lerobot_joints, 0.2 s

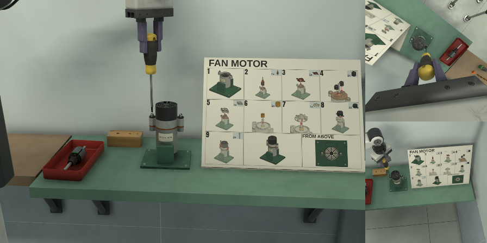R joints -13 113 82 83 67 101 63, 698 -288 309, 0 0 -100, -69 72 1, 32. Torso joints 626. Camera -285 -422 472, 94 5 -34, 6 -100 0
{"j1.pos": -12.8, "j2.pos": 113.3, "j3.pos": 81.7, "j4.pos": 82.6, "j5.pos": 67.4, "j6.pos": 100.8, "j7.pos": 62.5, "grip.pos": 29, "t1.pos": 625.9}

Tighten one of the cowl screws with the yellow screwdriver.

{"j1.pos": -13.3, "j2.pos": 115.3, "j3.pos": 83.9, "j4.pos": 82.9, "j5.pos": 65.1, "j6.pos": 98.7, "j7.pos": 33.3, "grip.pos": 21, "t1.pos": 626.1}
